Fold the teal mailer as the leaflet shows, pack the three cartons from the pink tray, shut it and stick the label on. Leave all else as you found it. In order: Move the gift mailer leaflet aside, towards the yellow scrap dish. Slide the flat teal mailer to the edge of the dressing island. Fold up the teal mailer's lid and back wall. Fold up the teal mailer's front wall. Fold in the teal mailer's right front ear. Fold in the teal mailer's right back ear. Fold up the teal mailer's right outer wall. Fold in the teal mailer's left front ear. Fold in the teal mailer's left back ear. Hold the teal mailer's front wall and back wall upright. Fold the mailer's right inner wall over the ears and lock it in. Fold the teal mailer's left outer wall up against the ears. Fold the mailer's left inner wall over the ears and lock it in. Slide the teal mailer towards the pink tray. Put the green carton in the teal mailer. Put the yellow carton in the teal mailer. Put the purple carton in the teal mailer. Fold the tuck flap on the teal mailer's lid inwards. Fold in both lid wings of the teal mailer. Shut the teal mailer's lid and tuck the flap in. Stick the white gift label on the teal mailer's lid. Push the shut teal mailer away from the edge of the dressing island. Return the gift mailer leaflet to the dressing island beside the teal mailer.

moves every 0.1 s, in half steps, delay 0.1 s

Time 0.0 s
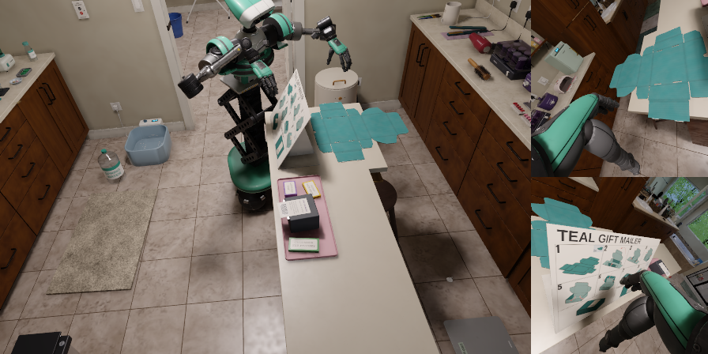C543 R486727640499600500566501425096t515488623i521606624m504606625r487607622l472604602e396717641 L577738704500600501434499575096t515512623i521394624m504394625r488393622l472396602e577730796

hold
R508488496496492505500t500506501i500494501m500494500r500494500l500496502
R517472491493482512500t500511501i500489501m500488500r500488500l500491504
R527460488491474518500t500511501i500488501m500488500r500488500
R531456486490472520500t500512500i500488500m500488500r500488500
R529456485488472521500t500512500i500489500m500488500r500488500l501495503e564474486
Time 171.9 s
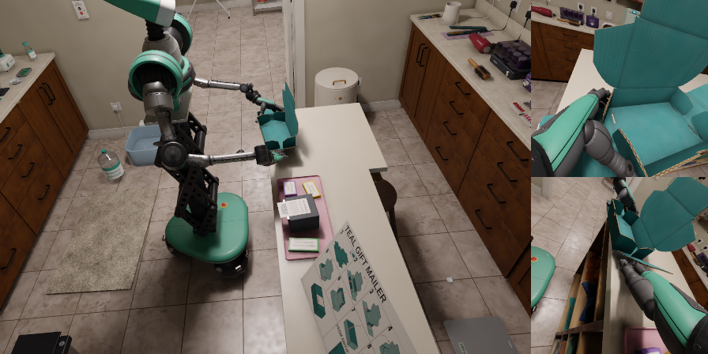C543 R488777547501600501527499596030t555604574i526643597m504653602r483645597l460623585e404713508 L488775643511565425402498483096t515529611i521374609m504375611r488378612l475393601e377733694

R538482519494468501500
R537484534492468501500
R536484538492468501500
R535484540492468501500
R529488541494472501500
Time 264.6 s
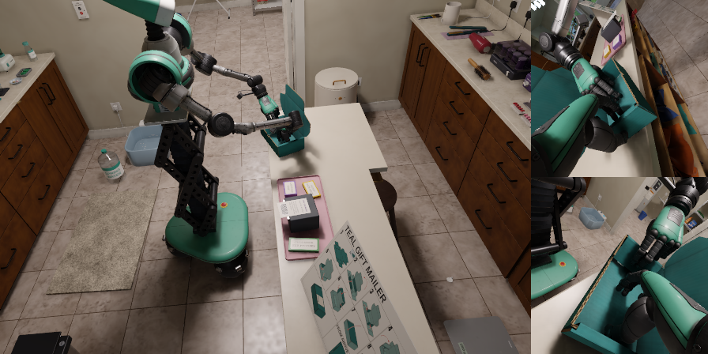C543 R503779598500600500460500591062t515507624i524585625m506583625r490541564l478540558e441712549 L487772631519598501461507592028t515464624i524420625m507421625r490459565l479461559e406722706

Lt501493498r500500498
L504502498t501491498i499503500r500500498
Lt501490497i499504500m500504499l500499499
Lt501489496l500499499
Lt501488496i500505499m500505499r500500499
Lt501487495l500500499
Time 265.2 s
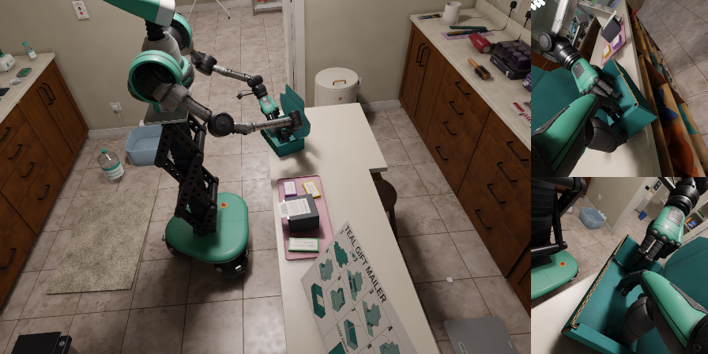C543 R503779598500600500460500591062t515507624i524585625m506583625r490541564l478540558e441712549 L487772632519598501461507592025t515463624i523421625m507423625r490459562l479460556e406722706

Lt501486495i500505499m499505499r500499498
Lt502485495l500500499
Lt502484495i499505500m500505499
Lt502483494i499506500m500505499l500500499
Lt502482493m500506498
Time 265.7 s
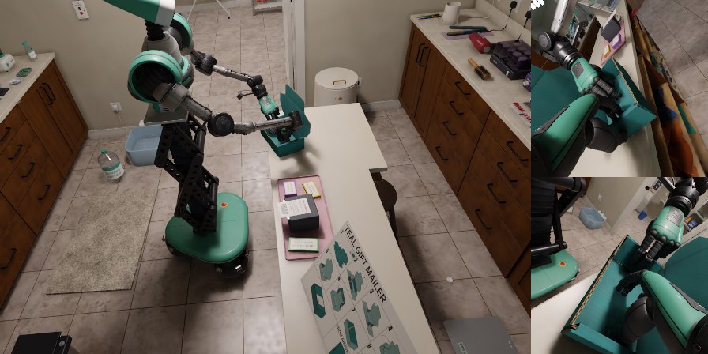C543 R503779598500600500460500591062t515507624i524585625m506583625r490541564l478540558e441712549 L487772632519598501461506592022t515461624i523423625m506425625r490459561l479460555e406722706

Lt502482493i500506499m500506499r500500499
Lt502480492i500507499m500507499
Lt502479491l500499499
Lt502478491i499506499
Lt502478490m500505498r500500499
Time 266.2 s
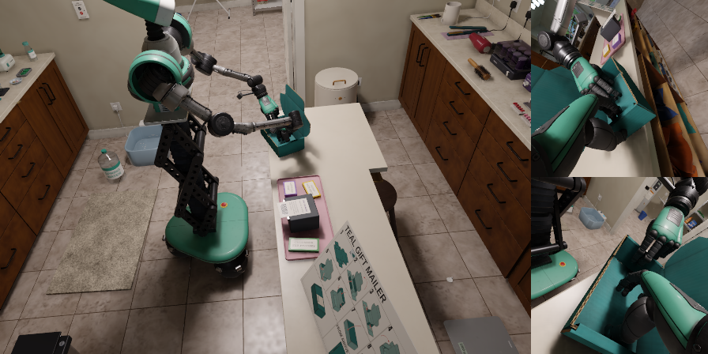C543 R503779598500600500460500591062t515507624i524585625m506583625r490541564l478540558e441712549 L487772632519598501461506592016t515459623i524428625m506429625r490459560l478459554e406722706

L505500494t502477490i499506499m500506498
L504502495t503476489r499499499l501500499
L505504496t503475488i500507498m499507497
L505506496i500508498m499508497r500499499
Lt503474487i499509498m499509497l500500499
L504506495r500500499
L504508495t503473486i499510498m500510497
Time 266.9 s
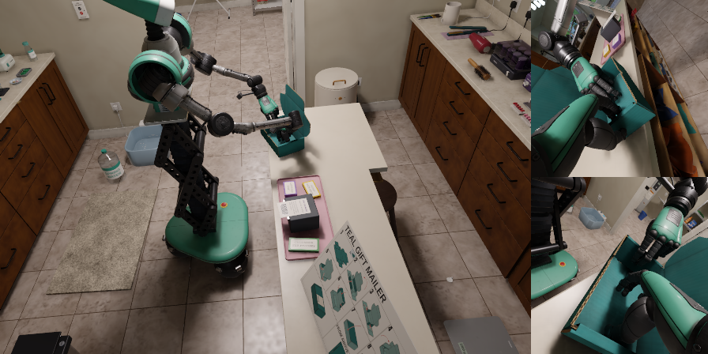C543 R503779598501600500460500592062t515507624i524585625m506583625r490541564l478540558e441712549 L487773632519598501461507592015t515458623i523427625m506428624r490458558l478459552e406722706

L505508496t504472485i499511498r500500499
hold
Lt504470484i499512497m500511496r500499499l500499499
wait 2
L504502498496502499500
L503498500493502499500
L503494500491502498500
L504492498491502495500t504471484i499513497m499512496r500500499
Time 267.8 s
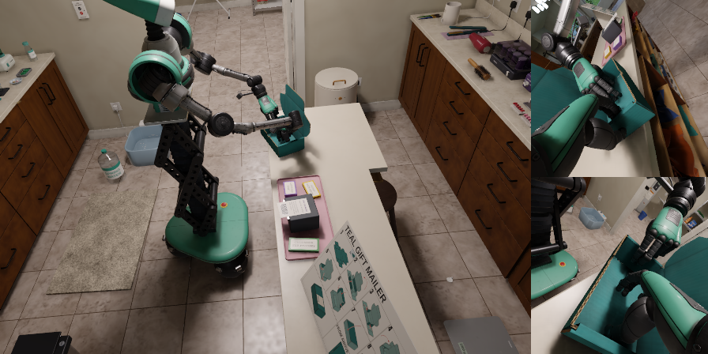C543 R503779598500600500460500591062t515507624i524585625m507583625r490541564l478540558e441712549 L487772633520598497462511592013t515456623i523427624m506428624r490457557l478458551e404722708

L504490495
L505488494
L506490492502500501500
L507490491505498504500t504470484i499515497m500514496
L507490491508498503500
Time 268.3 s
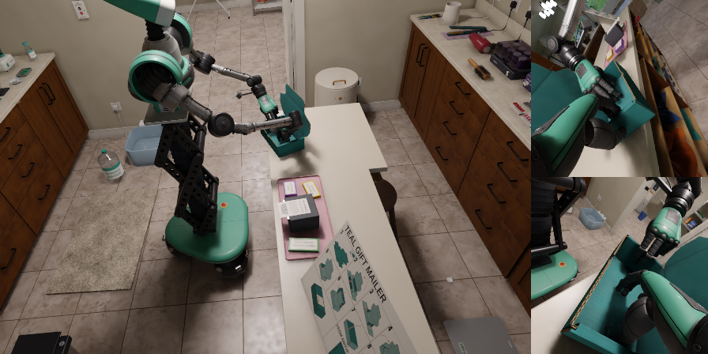C543 R503779598500600501460500591062t515507624i524585625m507583625r490541564l478540558e441712549 L487772633520598497462510592013t515456623i523428625m506429624r490457556l478458551e405722708

L506492489506498502500
L506492492504500501500
L506492492t504468482i499512497
hold
hold
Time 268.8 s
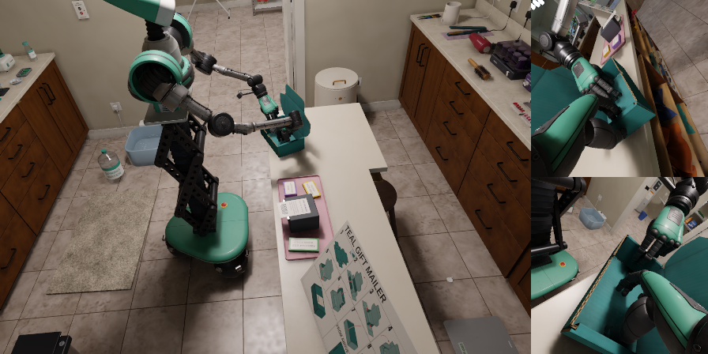C543 R503779598500600500460500591062t515507624i524585625m507583625r490541564l478540558e441712549 L487772633518598501461506592013t515458624i523429625m506430625r490457556l478458551e406722707

hold
L504492498
L503492500
L502492501497500498500
L501492506496500499500
L499492507496500499500t503467482i499515496m499514495
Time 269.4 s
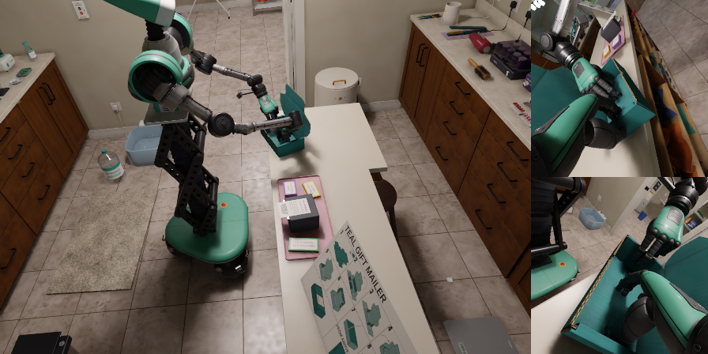C543 R503779598500600501460499591062t515507624i524585625m507583625r490541564l478540558e441712549 L486772633519598499461508592012t515456623i523428625m506429625r490457556l478458551e405722708

L499494507496500499500
L499494507
L499494507498500499500t503470483i498517495m500516494
R496524495 L499494507
hold
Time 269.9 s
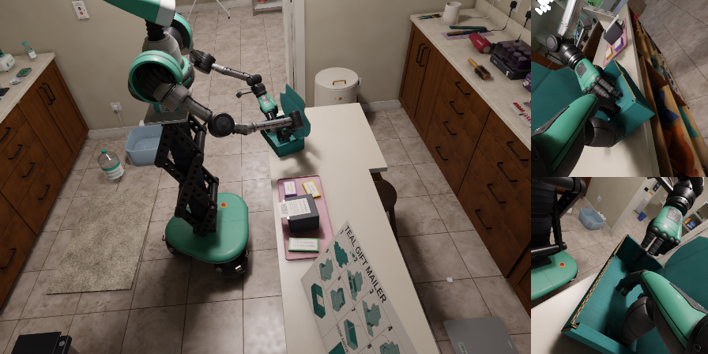C543 R503779598500600501459499591062t515508624i524586625m507583625r490541564l478540558e441712549 L486771634520598497462511592008t515452622i523429625m506429625r490457556l478458551e404721709

Lt503473485m499516494
hold
Lt502475486i499514496m499515495
hold
hold
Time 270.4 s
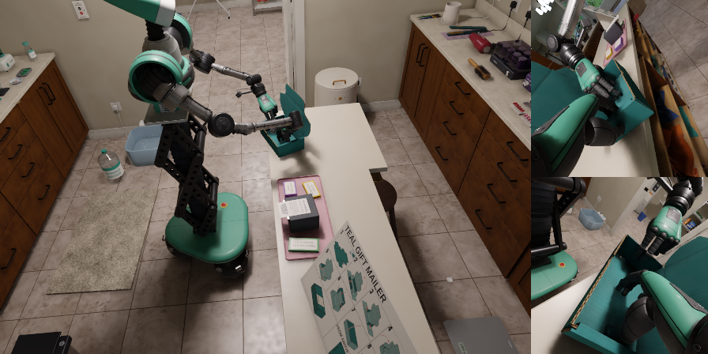C543 R503779598500600501460499591062t515508624i524586625m507583625r490541564l478540558e441712549 L486771634520598497462510592003t515450622i524432624m506432625r490457556l478458551e403721709

L503498502502500501500i498515495
L502500504503500502500
L502500504504500501500
L502502504504500501500
L500502503
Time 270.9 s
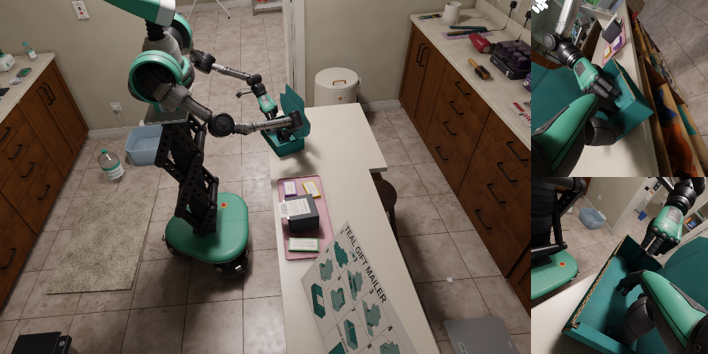C543 R503779598501600500460500591062t515508624i524586625m507584625r490541564l478540558e441712549 L486772634519598500462508592003t515450622i523432624m506432625r490457556l478458551e404721709

L502504504502498501500
hold
R498524496 L502504504
hold
hold
L503506500t502478488i499513496m500513495
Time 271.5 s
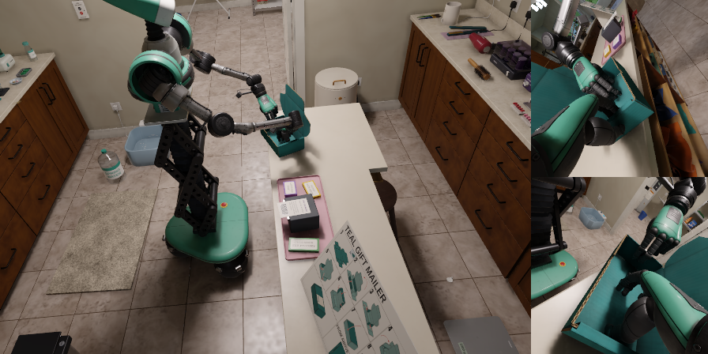C543 R503779598501600500460500591062t515508624i524586625m507584625r490541564l478540558e441712549 L486772634519598500461508592003t515450622i523432624m506432625r490457556l478458551e404721709

L505506496t501486493i500509497m500509496
L505508494t500490496i500507499m500507498
L507510491t499493497i500504499m500505499
L507514488t499494497i500502499m500503499
L507520488t500494498i499500500m500501500
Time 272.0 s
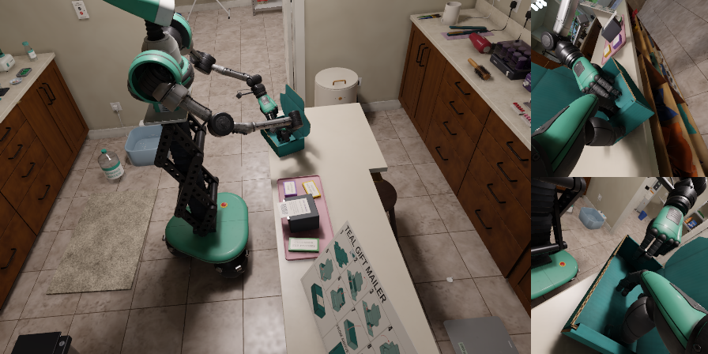C543 R503779598501600500460500591062t515507624i524585625m506583625r490541564l478540558e442712550 L486773633519598500461507592006t513455624i523434623m506434624r490457556l478458551e405722707

L507522491t501493498i500498501m500499500
R499526494 L506520492m500499500
L505520494t503489496
L504524495t503489496i500499500
L504526495t502489496i500499500
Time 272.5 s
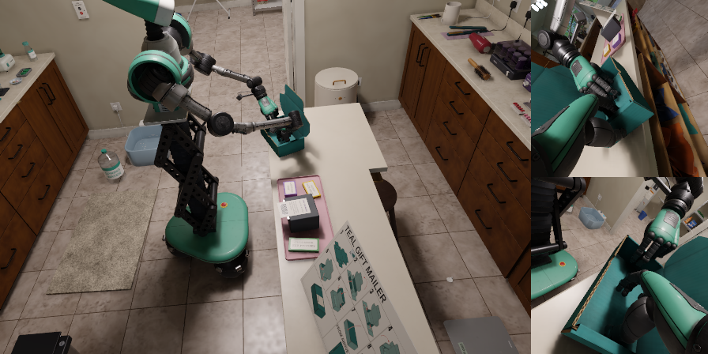C543 R502779598501600500460500592062t514507624i524585625m506583625r490541564l478540558e442712550 L487774633521598500461508592010t514458625i523432624m506433624r490457555l478458551e405723706

R499526494 L504526495t502490496
Li500499500
L507504498500500500500
Lt502489497
hold
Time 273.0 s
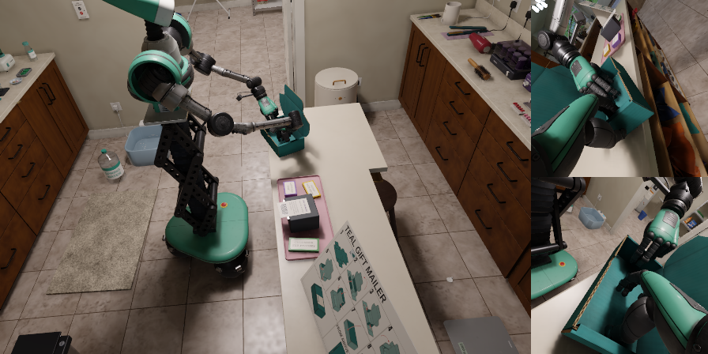C543 R503779598501600500460500592062t515507624i524585625m506583625r490541564l478540558e441712549 L487774633522598500461508592011t515458624i523431624m506433624r490457556l478458551e405723707

hold
hold
hold
L506504495
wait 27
L504498498504500508500t502482493i500504499m500503499r500500501l501501501
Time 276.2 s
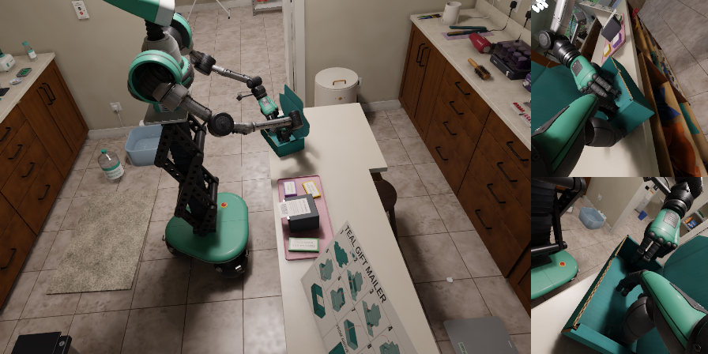C543 R503779598501600500460500592062t515507624i524585625m506583625r490541564l478540558e441712550 L487774633521598500461508592010t515457625i523431624m506433624r490457556l478458551e405722707

R499524494 L502494501506500515500t503472486i499510498m499509497
R499514494 L504492498506500515500t504467482i499512497m499512496
R498496493 L505492496504498511500t504470483m499512495l500499499
R496458495 L505494496504498505500t504469484i499511497m500513495r499500499
R496416495i500500501m500502500r500500502l501500501
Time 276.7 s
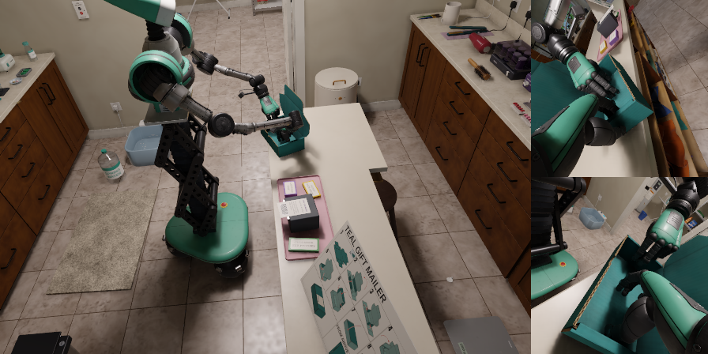C543 R502776598500600500460500591061t515509624i524585625m506585625r490541564l478540558e441713547 L488773633512599505460500592003t515452623i523434624m506434624r490457556l478458551e409722706

R501394486498504499500 Lt504470484m500514495
R505398471497506500500t500499500
R515424441499512502500
R525450413500518503500
R529468398500520503500
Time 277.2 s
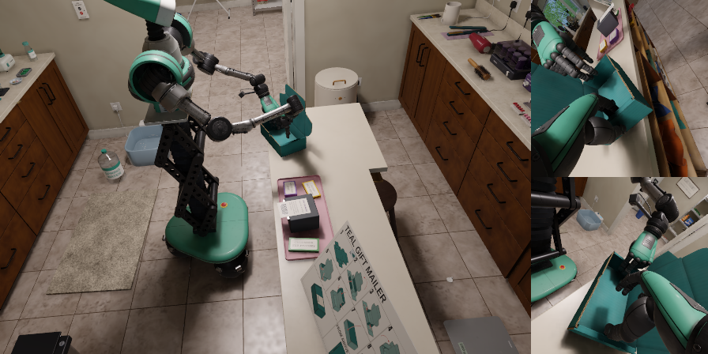C543 R505755586500600499467501595063t515508624i524585626m506585625r490541566l479540559e440709536 L487773634512599505460500592003t516452624i523433624m507434624r489457556l478458551e409722705

R528472395500520500500
R529472398500522500500
R525470403500524500500
R516468421501530498500
R505470441501534498500
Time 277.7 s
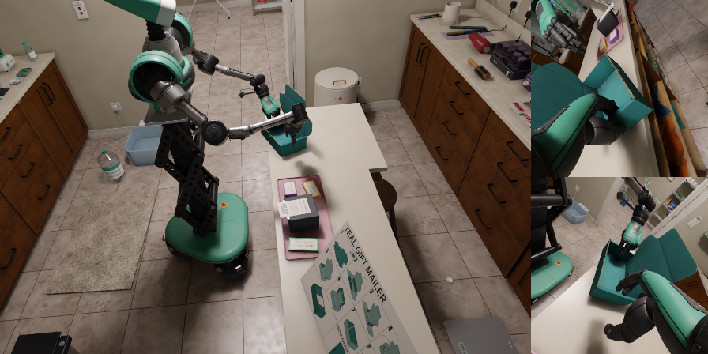C543 R511747562500600500488500599063t515508624i524585626m506585625r490541566l479540559e437705525 L487773634512599505460500592003t516452624i523433624m507434624r489457556l478458551e409722705

R498474460501538498500
R495474471502538497500e460504456
R492476478502538497500
R490476480504538498500
R490476480504538498500
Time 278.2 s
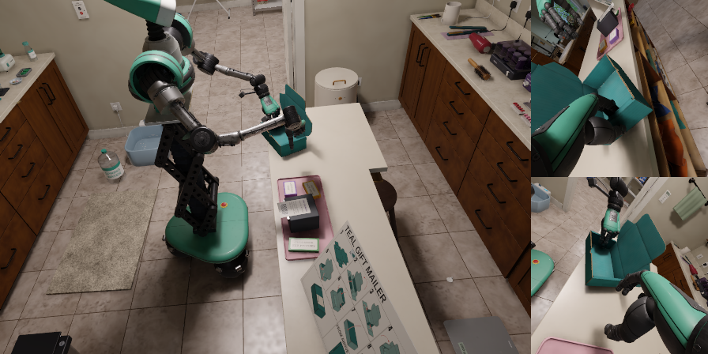C543 R510741554502600501519499598063t515508624i524585626m506585625r490541566l479540559e427706515 L487773633512599505460500592003t516452624i523433624m507434624r489457556l478458551e409722706

R490476480504538498500
R492476481504536498500
R492476481504536498500
R490476480502538497500
R490476480502538497500
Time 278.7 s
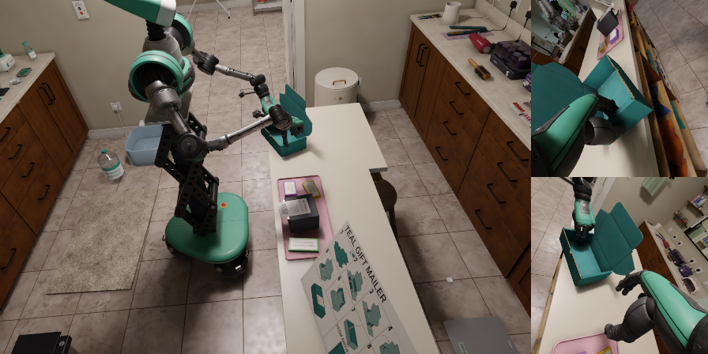C543 R508734549505600503553494584063t515508624i524585626m506585625r490541566l479540559e417706507 L487773634512599505460500592003t516452624i523433624m507434624r489457556l478458551e409722706

R490476480502538497500 Lt503471484i498513496m499514494
R492476481504538498500
R491476483504538498500
R490476480504538498500
R490476480502536497500
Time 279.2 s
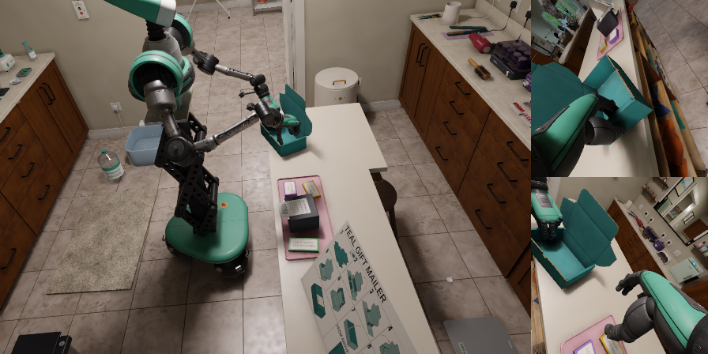C543 R506728544509600504578491561063t515508624i524585626m506585625r490541566l479540559e407705502 L487773633512599505460500592003t516452624i523433624m507434624r489457556l478458551e409722706

R490476480502536497500
R492476481504538498500
R492476481504538498500
R492474481501538498500
R491476483501536498500
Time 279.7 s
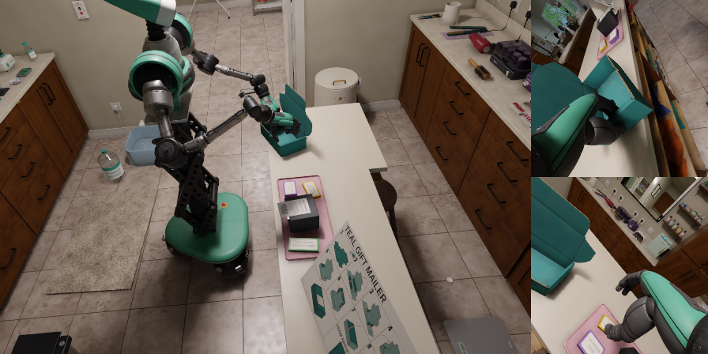C543 R504722539512599503593487535063t515508624i524585626m506585625r490541566l479540559e401704499 L487773633512599505460500592003t516452624i523433624m507434624r489457556l478458551e409722706

R493486489501522498500
hold
R500500500
R500500500500500500500
R500500500 Lt502472484
hold
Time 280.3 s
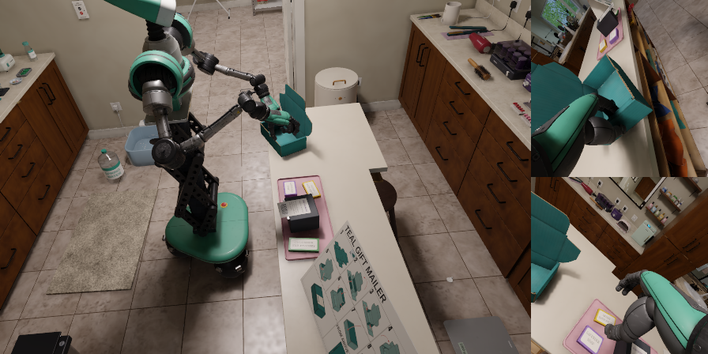C543 R503720537514599502597486522063t515508624i524585626m506585625r490541566l479540559e400704499 L487773633512599505460500592003t516452624i523433624m507434624r489457556l478458551e409722706

hold
L497498500
hold
L497498500
hold
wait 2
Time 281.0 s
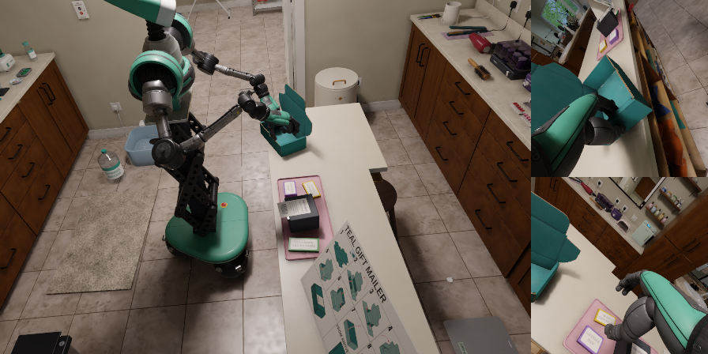C543 R503720537514599502597486522063t515508624i524585626m506585625r490541566l479540559e400704499 L487773634512599505460500591003t516452624i523433624m507434624r489457556l478458551e408722706

L511498489500508500500
L522498479500514500500
L529498472500516500500
L529498472500516500500
L529498472500516500500
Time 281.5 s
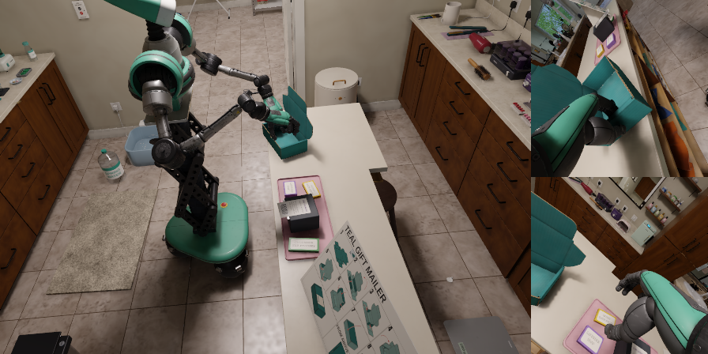C543 R503720537514599502597486522063t515508624i524585626m506585625r490541566l479540559e400704499 L492773629513599504470500595003t516452624i523433624m507434624r489457556l478458551e415721701

L529498472499516502500
L529496472499516502500
L529496472500516500500t502472485
L526498472500516500500
L526498472500516500500
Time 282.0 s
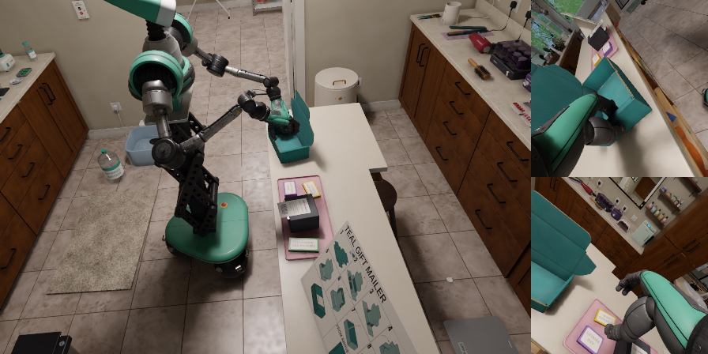C543 R503720537514599502597486522063t515508624i524585626m506585625r490541566l479540559e400704499 L500772621512599502484500599003t516452624i523433624m507434624r489457556l478458551e425719692

L528498474498516499500
L529498472498516499500
L529498472500516500500
L525496474500516500500
L517498485
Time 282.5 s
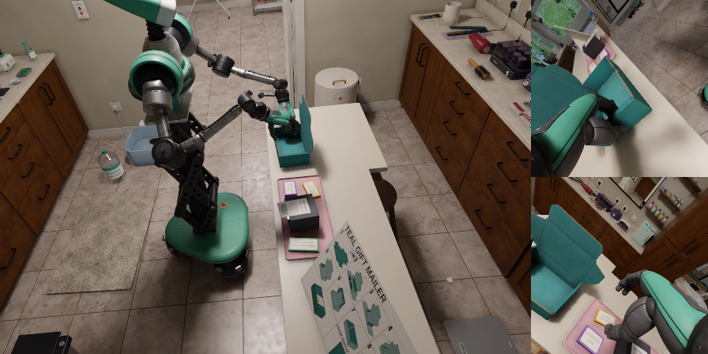C543 R503720537514599502597486522063t515508624i524585626m506585625r490541566l479540559e400704499 L507772614512599500499500600003t516452624i523433624m507434624r489457556l478458551e433714681

hold
L500498500
hold
L499500502t501479490i500510497m499511495
L500504500t500493497i500503499m500504499
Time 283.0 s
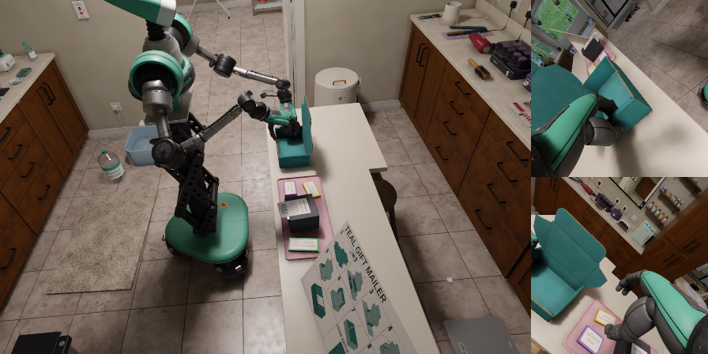C543 R503720537514599502597486522063t515508624i524585626m506585625r490541566l479540559e400704499 L508772614513599500499500600004t516453624i523433624m507434624r489457556l478458551e434714680

L500506500t500501500i500499500m500499500
Lt500501500i499498500
Lt500501500i499498500m500498500
Lt500501499i500498500m500498500
L500492500t500507499i500494500m500494500r500501501l500501501
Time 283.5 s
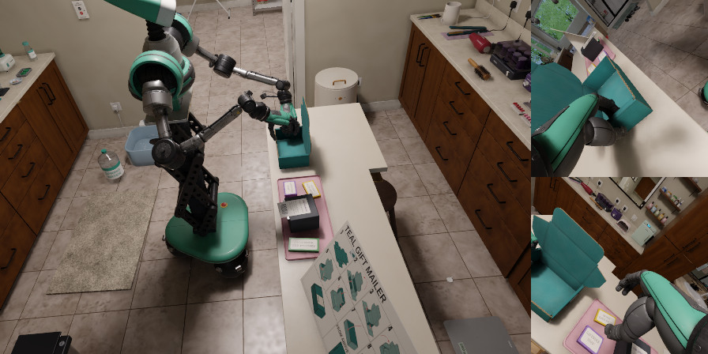C543 R503720537514599502597486522063t515508624i524585626m506585625r490541566l479540559e400704499 L508773613513599500499500600009t516456624i523431624m507432624r489457556l478458551e434714680

L502456501t499521500i501488501m500488501r500501502l500500503
L500418503t499527501i501483501m500484501r500502506l500501504
L493402512501500498500t499528501i501481501m500482501r500501504l501502506
L482408529500498497500t500519500i500486500m499487500r501502504
L468426551499496494500i500494500m499494500r501502503l501500502
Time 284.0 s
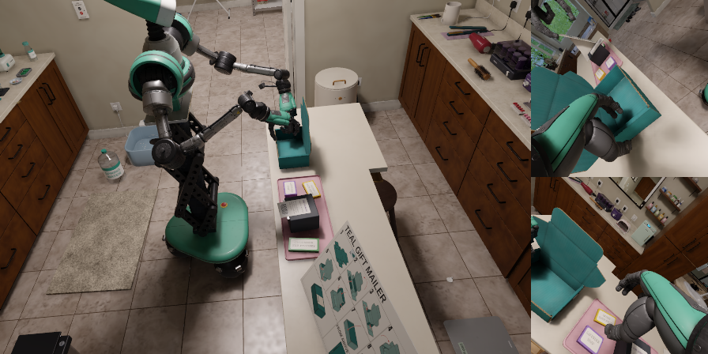C543 R503720537514599502597486522063t515508624i524585626m506585625r490541566l479540559e400704499 L506753617515599500498500600066t515489625i524407626m506409625r490460562l478461557e434712687

L455446571499496494500i500500499m499500500r500501503l500500502
L448458583501494496500t500502500i500503500m500503500r500500502
L451460586501492496500i500504500m500504500r500500502
L466460590500490500500i500504500m500504500r500499502l501501501
L479462595498486506500i500504500m500503500
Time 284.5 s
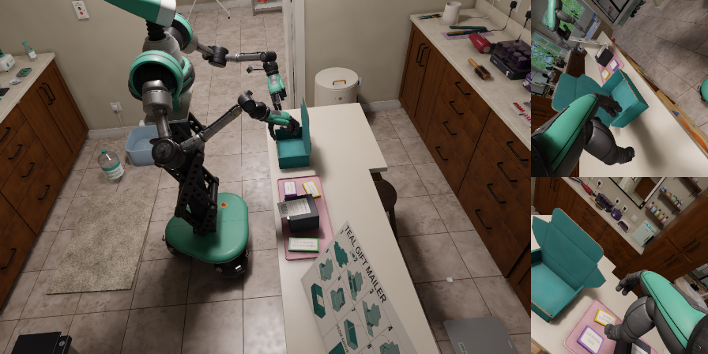C543 R503720537514599502597486522063t515508624i524585626m506585625r490541566l479540559e400704499 L495742637520598501492500600065t515492624i524411625m506413625r490461565l478461559e422712708

L489462598498482509500i500504500
L494462599498480509500
L495462600498480509500
L495462600497482510500
L495462600497482510500
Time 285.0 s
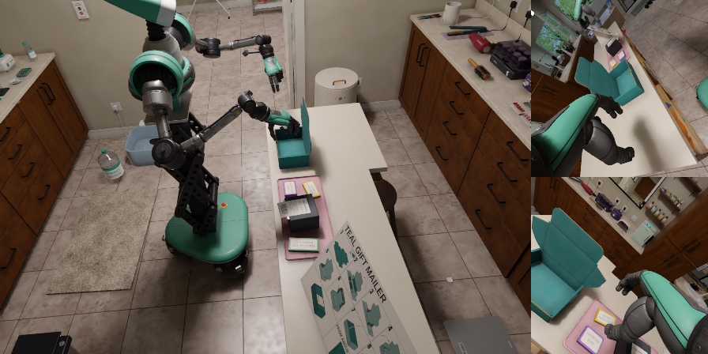C543 R503720537514599502597486522063t515508624i524585626m506585625r490541566l479540559e400704499 L493731664511599501474502597063t515492624i524414625m506414625r490460566l479461560e413705722

L494462599498480509500
L494462599498480509500
L495460598498482509500e473462535
L495460598498482509500e475460532
L494460599498480509500
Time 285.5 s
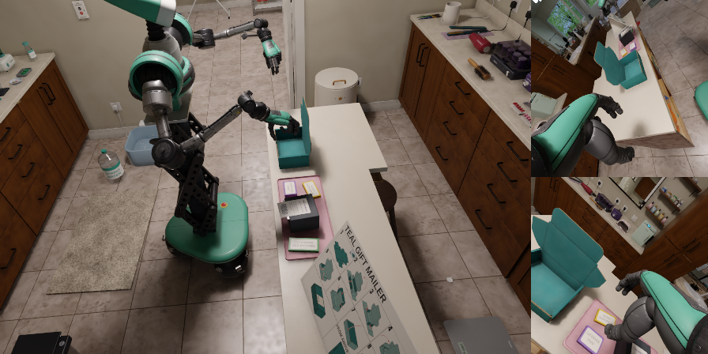C543 R503720537514599502597486522063t515508624i524585626m506585625r490541566l479540559e400704499 L492721690504600501458501591063t515492624i524414625m506414625r490460566l479461560e405696731

L494462599498480509500
L494466592498482509500
L497476559
L498490522500496503500
hold
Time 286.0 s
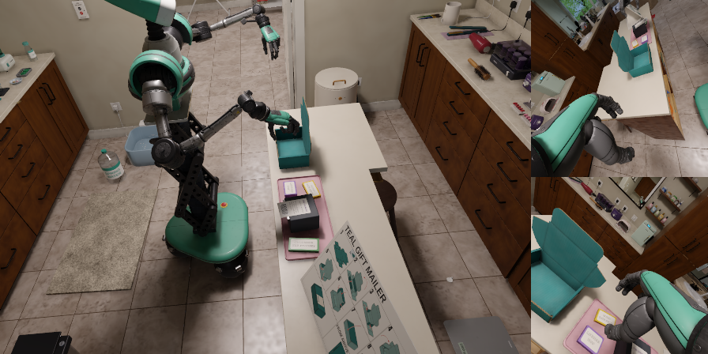C543 R503720537514599502597486522063t515508624i524585626m506585625r490541566l479540559e400704499 L491716705499600499449500586063t515492624i524414625m506414625r490460566l479461560e402690735

hold
hold
hold
B500498500
B501492500
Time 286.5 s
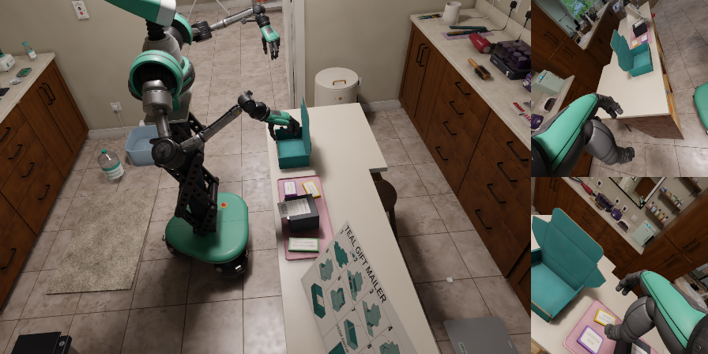C543 R503720537514599502597486522063t515508624i524585626m506585625r490541566l479540559e400704499 L491716705499600500449500586063t515492624i524414625m506414625r490460566l479461560e402690735

B502482500
B503472500
R501504488502500501500 B504463500
B506456500
B507449501
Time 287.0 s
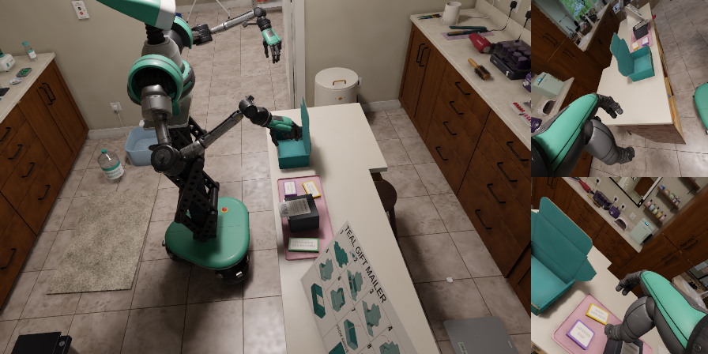C543 R506720522513599502597486522063t515508624i524585626m506585625r490541566l479540559e403704484 L493716690499600500449500586063t515492624i524414625m506414625r490460566l479461560e405690719

B507444501
B507440501
B507438500
R500500497 B507437500
B507439500
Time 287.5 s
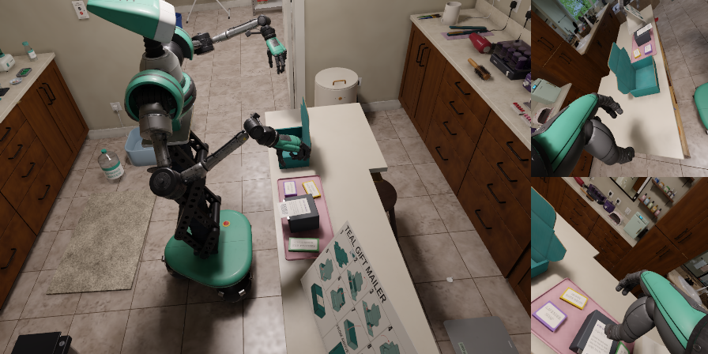C543 R512720488513599502597487522063t515508624i524585626m506585625r490541566l479540559e408704454 L499716656499600500449500586063t515492624i524414625m506414625r490460566l479461560e410690689

B507442501
B507446501
B506452500
B505459500
B503468500
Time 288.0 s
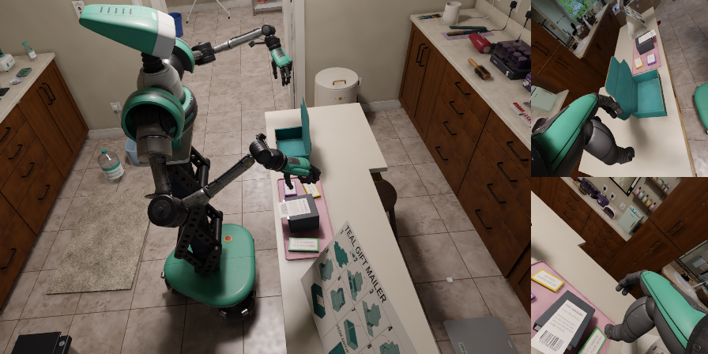C543 R517720463513599503597487522063t515508624i524585626m506585625r490541566l479540559e413704428 L503716631499600500448499586063t515492624i524414625m506414625r490460566l479461560e414690663

B502477500
B501487500
hold
hold
hold
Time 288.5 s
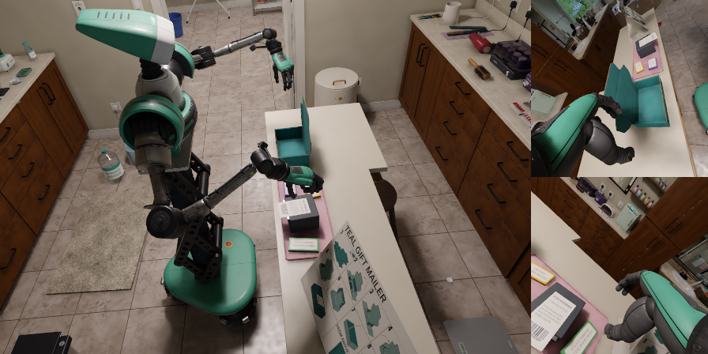C543 R517720459513599502597487522063t515508624i524585626m506585625r490541566l479540559e414704421 L504716627499600500448499586063t515492624i524414625m506414625r490460566l479461560e415690657

hold
hold
hold
hold
hold
